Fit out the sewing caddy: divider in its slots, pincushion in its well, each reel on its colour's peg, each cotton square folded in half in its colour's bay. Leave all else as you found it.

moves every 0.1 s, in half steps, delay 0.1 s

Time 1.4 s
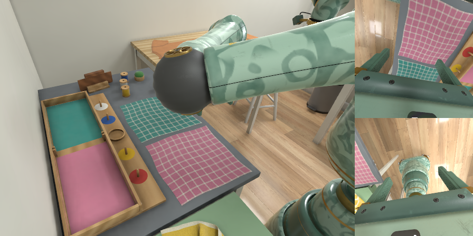C538 R608579419500600500585500552110e667510457 L532596386500600500415500448110e505538320

hold
B500500501
B502498504
B504496507
B506494511
R501500502 B507493515
B509491519
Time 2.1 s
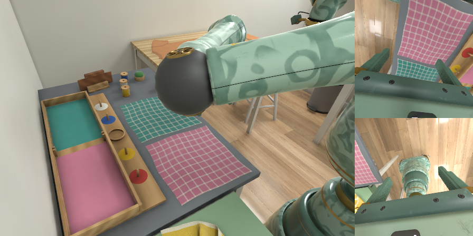C538 R606579421500600500584500554110e665510459 L531596386500600500416500446110e505538319

B511490522
L502498499 B513488525
B515486528
B517484532
B518483535
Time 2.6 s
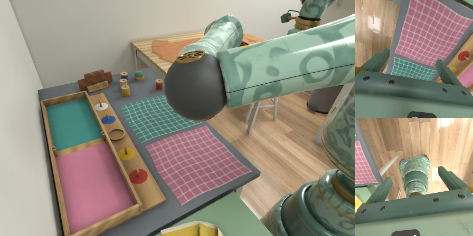C538 R601579426500600500579500561110e656510470 L529596385500600500421500439110e509538316

B519482538
B521481542
B522480544
B524478546
B525477548
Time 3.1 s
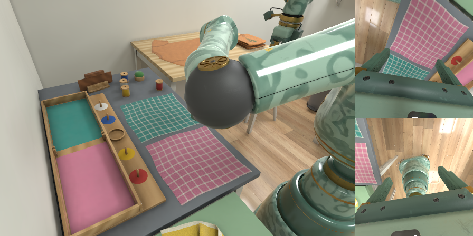C538 R590579435500600500568500573110e635510489 L526596382500600500432500427110e518538311

B526476551
B527475553
B528475554
B529474556
B530473558
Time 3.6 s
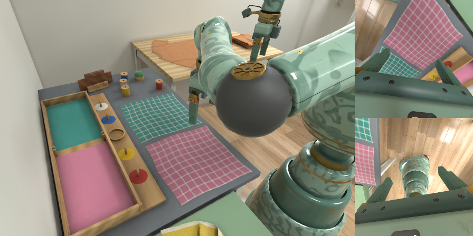C538 R576579442500600500554500584110e614510502 L522596379500600500446500416110e526538308

B531473559
B531473559
B531472560
B531472560
B532471561
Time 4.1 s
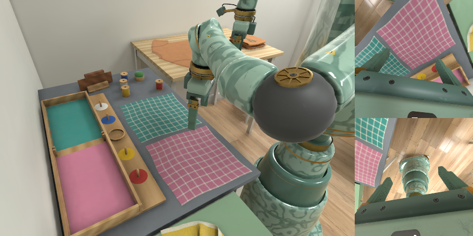C538 R555579448500600500532500595110e573510516 L518596374500600500468500405110e541538306

B531472561
B531472561
B531472560
B531472560
B531473559
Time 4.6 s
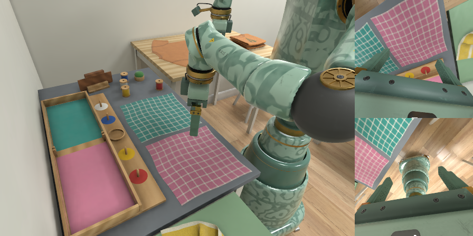C538 R537579449500600500512500599110e544510519 L516596369500600500489500401110e552538307

B530473557
B529473556
B529474556
B528475554
B527476551
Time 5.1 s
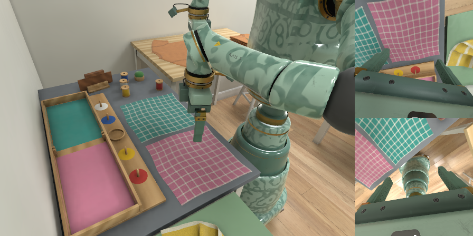C538 R516579446500600500488500599110e504510515 L515596363500600500512500401110e565538311

B526477550
B524478548
B522479545
B521480542
B520481539
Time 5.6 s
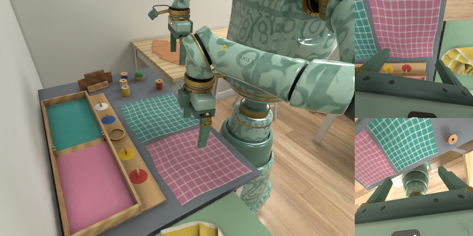C538 R502579440500600500471500596110e478510506 L516596358500600500530500405110e574538316

B519482536
L500500500 B517484533
B515486530
B514487527
B512489523
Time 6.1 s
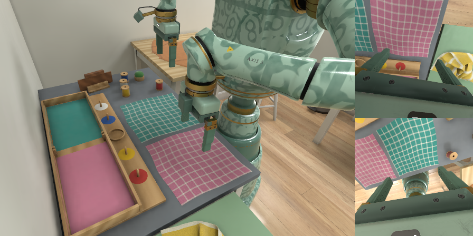C538 R492579435500600500459500591110e461510497 L516596355500600500542500409110e579538320

B510491519
B508492516
B506494513
B504496509
B503497505
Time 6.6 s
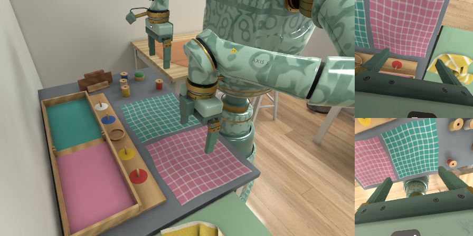C538 R488579431500600500453500588110e454510493 L516596354500600500547500412110e581538322

hold
hold
hold
R481508512497498503495 L504502499500510500496
R456518528495496506488 L506504498500520500489
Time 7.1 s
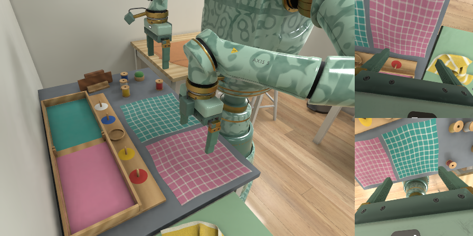C538 R487579431500600500453500588110e453510493 L516596354500600500548500412110e581538323

R433528543492496509500 L508506498500528500500
R423532548491496511492 L511508495500534500493
R417534552491494513500 L513510494500538500500
R417534552491494513493 L513510494500538500493
R415534552489494512500 L511510495500538500500
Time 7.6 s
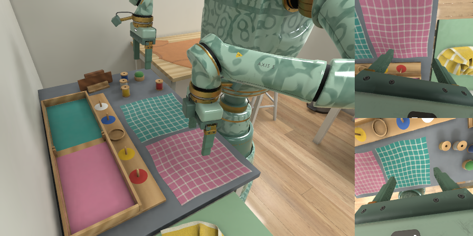C538 R468588443491599492448503585083e453513515 L519599352500600500519500402085e585539323

R415534552489494512492 L511510495500538500493
R415534552491494513500 L511510495500538500500
R417534552491494513493 L513510494500538500493
R415532552489494514500 L512510492500538500500
R418532554489494514492 L511510495500538500493
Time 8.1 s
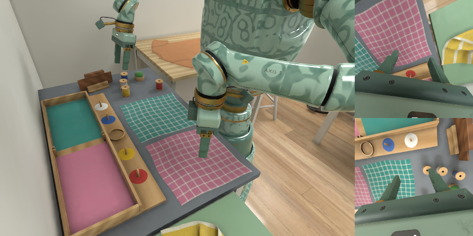C538 R445597456482596481443505582068e458518535 L522602350501600500483500401071e588539323

R419532551489496512500 L511510495500536500500
R419532549491496511493 L511508495500538500493
R419532549491494513500 L512510492500538500500
R424530546491494511497 L510510493500538500492
R442522538492496509500 L511508495500536500500
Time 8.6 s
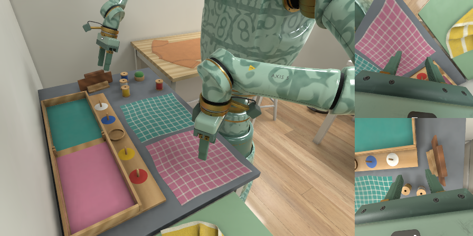C538 R425605469474592472438506578053e462522543 L525604349501600500453501412057e591540323

R460514527494498508500 L511510495502538499493
R479506513 L513510494502538499500
R493502504 L513510494500538500494
L511508495500536500500
L511508495500534500497
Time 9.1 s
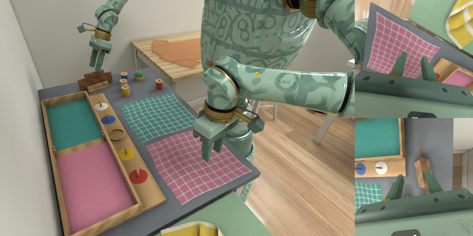C538 R415609475470590468436506577050e464524546 L528607347502600501423502437036e594540323

L509506495500526500500
L506504498500518500500
L502502499500510500500
hold
hold
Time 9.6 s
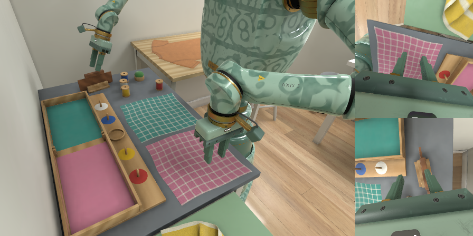C538 R415609475470590468436506577050e464524546 L529609346502600501412502452033e595540324

hold
R502498499 L502498499
Re499502502 Le501504498
R500498500e500508506 L500498500e501510496
R500498500e501514510 L500498500e500514494
Re502518512 Le502514493
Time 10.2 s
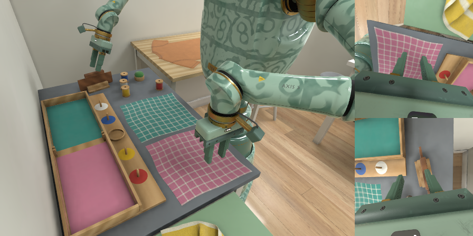C538 R416609474470590468436506577050e464525547 L529608346502600501412502452033e595541323

R501496502e504522513 Le500518492
Re502524514 Le500520492
Re502528514 Le500522492
Re502528512 Le500522492
Re502528512 Le500522492
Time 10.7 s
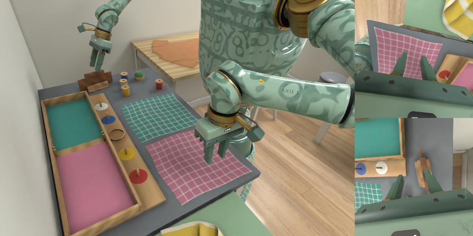C538 R416609474469590468436506577050e465532550 L529608346502600501412502452033e595547321

Re502530512 Le498524492
R500500500e503530510 L502500499e498522492
Re500528508 Le498520492
Re502524508 Le496518495
R502500499e502520506 Le496516495
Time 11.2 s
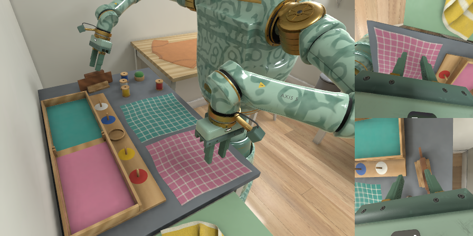C538 R415609474469590468436506577050e465540553 L529608346502600501412502452033e595553319

Re502514506 L500502500
R501502502
L500500500
hold
hold
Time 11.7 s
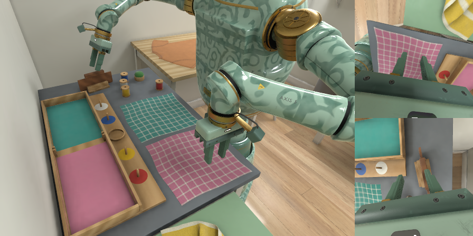C538 R416609475469589468436506577050e465542553 L529608346502600501412502452033e595554318

hold
hold
R496502514505498494500
R491504526507498489500
R490506528507498489500
R490506524508500491500e494488493
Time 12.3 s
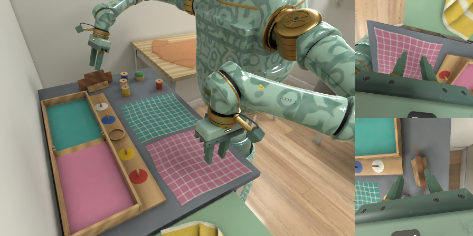C538 R414610479475592471436507576050e465542553 L529609346502600501412502452033e595554318

R494502514
hold
hold
hold
R501528502500500500496
R501554502501500502495
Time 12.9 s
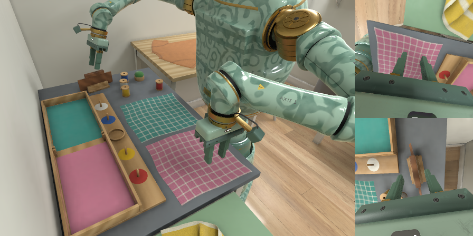C538 R413611480476593473436506577050e464541552 L529609346502600501412502452033e595554318

R501558502
R501544502
R502524501500500500500
hold
hold
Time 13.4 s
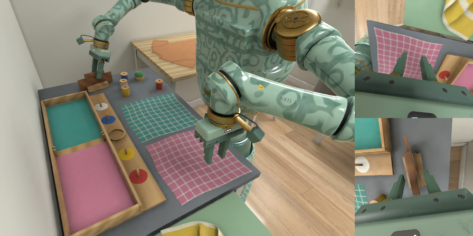C538 R413622481476593473436505577045e463543551 L529609346502600501412502452033e595554318

R500498500500500500460
R500498500500500500460
R500498500500500500460
R500500500500500500484
hold
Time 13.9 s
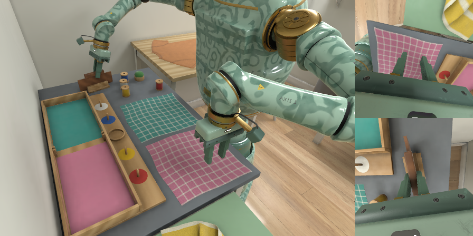C538 R413622481476593474436505577015e463543551 L529609346502600501412502452033e595554318

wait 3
R501468502
R501436498
R505418475
R510422451502502499500
R513450423502504499500e466474456
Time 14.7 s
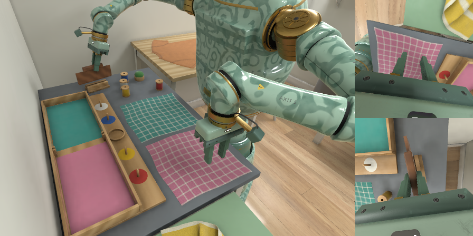C538 R413611479476593473436506577015e464541552 L529609346502600501412502452033e595554318

R513480404501506502500e452478431
R517496395501506502500e451482419
R518498392
R519500394500504500500
R519502394501506502500
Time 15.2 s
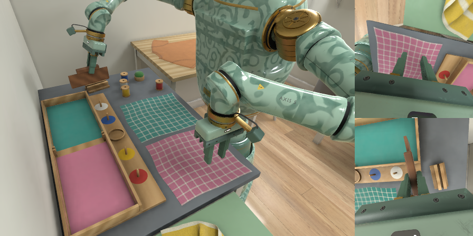C538 R417605454475594476440504580015e453535533 L529608346502600501412502452033e595554318

R516500393501506502500
R517500395500504500500
R519500394500504500500
R520500398501504502500
R520500398501504502500
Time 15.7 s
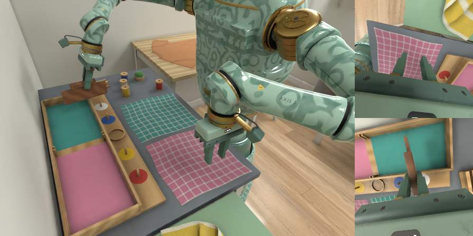C538 R422606423473594479444502583015e445535500 L529609346502600501412502452033e595554318

R517500397501506502500
R517500397
R519498394498504501500
R518500399498506501500
R517502403501506502500
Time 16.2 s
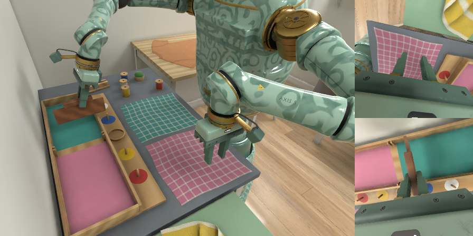C538 R426606395471594481448501585015e451537471 L529609346502600501412502452033e595554318

R511512426
R507522452
R503516480
L501498502
R499500502
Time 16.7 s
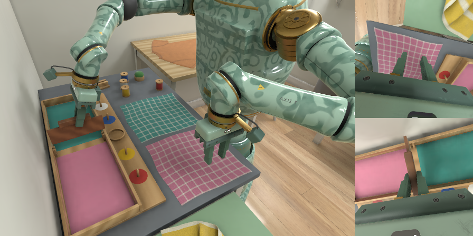C538 R429610380470594482450500586015e457541459 L529609346502600501412502452033e595554318

hold
R499502502500502500500
R493512504
R487522506502500501500
R489524505
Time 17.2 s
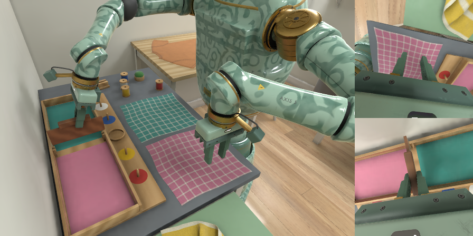C538 R427612381470594483450500587015e457543459 L529609346502600501412502452033e595554318

R496524501501500502500
R500524500
R501524502
R501530502
R501530502
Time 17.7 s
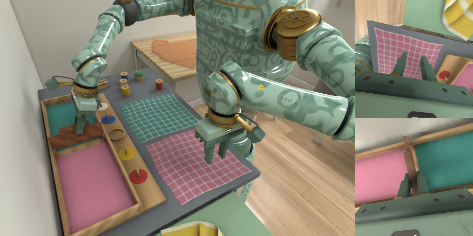C538 R427618381469594483450499586015e458547458 L529609346502600501412502452033e595554318

R501518502
R501506502
hold
hold
R499500502500502500521
hold
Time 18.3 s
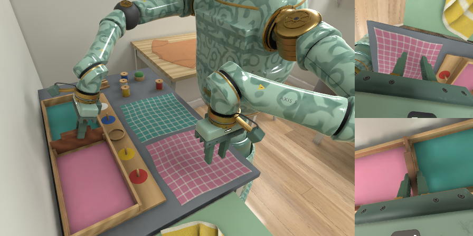C538 R427622381469594483450499587015e459549457 L529609346502600501412502452033e595554318

hold
hold
hold
hold
hold
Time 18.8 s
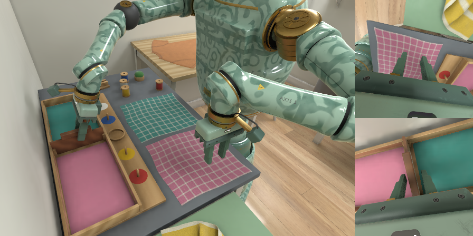C538 R426622381469594483451499587036e459549458 L529609346502600501412502452033e595554318

hold
hold
R502496499
hold
hold
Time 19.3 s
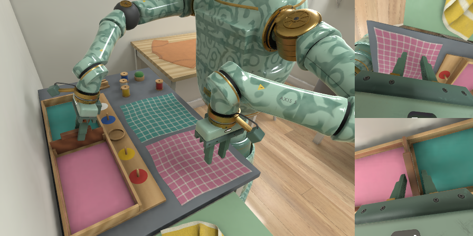C538 R426622381469594483451499587036e459549457 L529609346502600501412502452033e595554318

hold
hold
R501468502500498500500
R502438508500498500503
R510434533501498498500
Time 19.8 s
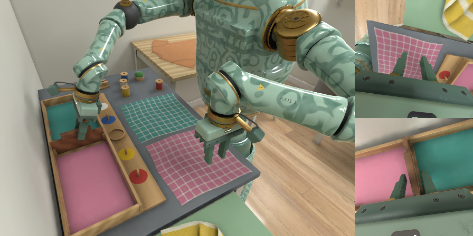C538 R426617381469594483450499587036e457545459 L529609346502600501412502452033e595554318

R516448562503500495503
R517474587505500494500
R521498600506500492504
R523512606506500492500e469494593
R523514606504500493503
